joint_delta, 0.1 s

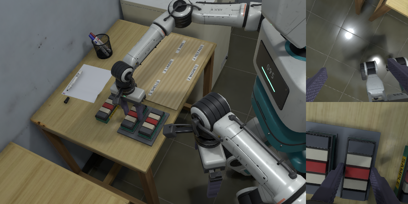R joints 92 24 -110 64 -79 74 -17, 581 -188 46, 0 0 -100, 82 -57 0, 55. L joints 127 49 -101 110 118 -98 61, 385 214 300, 0 0 -100, 0 -100 0, 128. Torso joints 306. Base. Camera 493 542 1036, 0 -62 -79, -99 13 -10

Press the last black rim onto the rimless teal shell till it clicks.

R499501500501499499501515 L500500500500500500500500 B500500500
